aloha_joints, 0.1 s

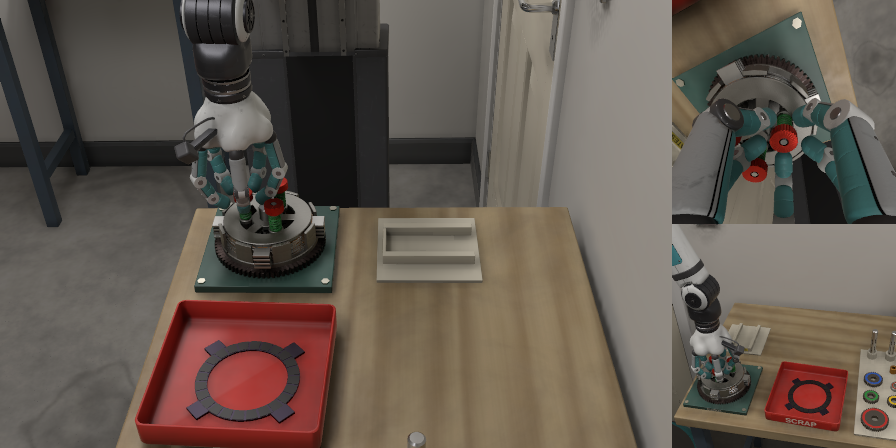R joints 6 33 124 0 23 162, 478 -41 950, 0 0 -100, -98 -21 0, 35, tips 0 -25 147, 25 -8 147, 15 21 146, -16 21 147, -24 -8 147. Torso joints 816. Base. Camera 1372 173 1562, -80 -8 -59, -7 100 -5
[0.099, 0.572, 2.166, 0.001, 0.403, 2.827, 0.22, 0.000, -0.025, 0.147, 0.025, -0.008, 0.147, 0.015, 0.021, 0.146, -0.016, 0.021, 0.147, -0.024, -0.008, 0.147, 0.816, 0.000, 0.000, 0.000]

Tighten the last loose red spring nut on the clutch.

[0.099, 0.572, 2.166, 0.001, 0.403, 2.826, 0.22, 0.000, -0.025, 0.147, 0.025, -0.008, 0.147, 0.015, 0.021, 0.146, -0.016, 0.021, 0.147, -0.024, -0.009, 0.147, 0.816, 0.000, 0.000, 0.000]
